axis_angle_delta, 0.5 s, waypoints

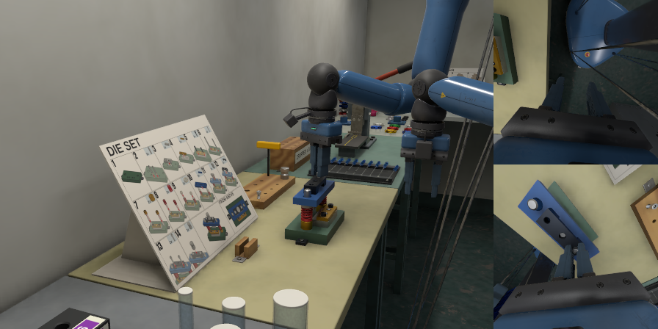R 402 -18 139, 0 0 -100, 68 -73 0, 11. L 182 87 132, 0 0 -100, -96 29 0, 44. Base. Camera 440 1158 450, 12 -96 -25, -99 -12 0

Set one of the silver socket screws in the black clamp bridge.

right position: 0.0 0.0 -0.1; rotation: 0.00 0.00 1.00 49.9; gripper: 2.6
left position: 0.0 0.0 0.0; rotation: -0.35 0.75 -0.56 0.3
base: 0.1 0.0 0.0
